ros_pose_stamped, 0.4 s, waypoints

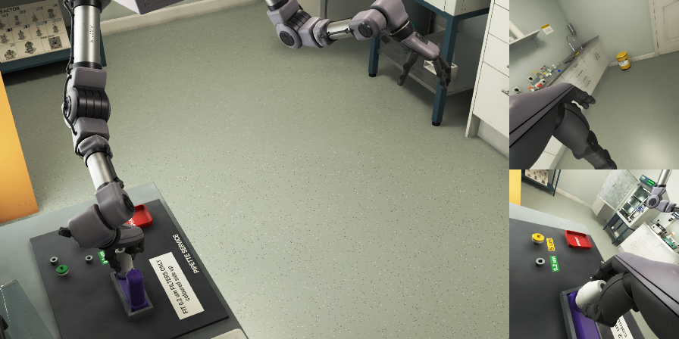R 422 -457 866, 1 0 -100, -45 89 0, 32, tips 15 24 124, 23 72 125, 5 70 125, -12 43 56, -28 40 51. L 577 429 1061, 13 -4 -99, -86 -50 -9, 96, tips 15 12 123, 26 -105 124, 5 -106 125, -16 -106 122, -40 -102 103. Base. Camera 1515 -968 1990, -61 52 -60, 66 75 -2
right_pose: {position: {x: 0.4223, y: -0.4569, z: 0.8657}, orientation: {x: -0.234, y: 0.972, z: -0.002, w: 0.002}}
right_gripper: {position: 0.0320}
right_thumb: {thumb_x: 0.0153, thumb_y: 0.0238, thumb_z: 0.1239}
right_index: {index_x: 0.0227, index_y: 0.0718, index_z: 0.1254}
right_middle: {middle_x: 0.0050, middle_y: 0.0699, middle_z: 0.1245}
right_ring: {ring_x: -0.0117, ring_y: 0.0425, ring_z: 0.0558}
right_little: {little_x: -0.0277, little_y: 0.0399, little_z: 0.0507}
left_pose: {position: {x: 0.5769, y: 0.4294, z: 1.0612}, orientation: {x: -0.863, y: 0.500, z: -0.065, w: 0.017}}
left_gripper: {position: 0.0960}
left_thumb: {thumb_x: 0.0150, thumb_y: 0.0120, thumb_z: 0.1231}
left_index: {index_x: 0.0259, index_y: -0.1054, index_z: 0.1244}
left_middle: {middle_x: 0.0050, middle_y: -0.1062, middle_z: 0.1253}
left_ring: {ring_x: -0.0161, ring_y: -0.1063, ring_z: 0.1217}
left_little: {little_x: -0.0397, little_y: -0.1020, little_z: 0.1032}
base: {forward: 0.0000, left: 0.0000, turn_left: 0.000}

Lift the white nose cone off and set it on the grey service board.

right_pose: {position: {x: 0.4210, y: -0.4584, z: 0.8757}, orientation: {x: -0.133, y: 0.991, z: 0.001, w: 0.003}}
right_gripper: {position: 0.0180}
right_thumb: {thumb_x: 0.0205, thumb_y: 0.0614, thumb_z: 0.1085}
right_index: {index_x: 0.0207, index_y: 0.0498, index_z: 0.1188}
right_middle: {middle_x: 0.0050, middle_y: 0.0528, middle_z: 0.1176}
right_ring: {ring_x: -0.0117, ring_y: 0.0430, ring_z: 0.0554}
right_little: {little_x: -0.0273, little_y: 0.0394, little_z: 0.0512}
left_pose: {position: {x: 0.5762, y: 0.4288, z: 1.0602}, orientation: {x: -0.863, y: 0.500, z: -0.065, w: 0.017}}
base: {forward: -0.0002, left: -0.0004, turn_left: 0.000}
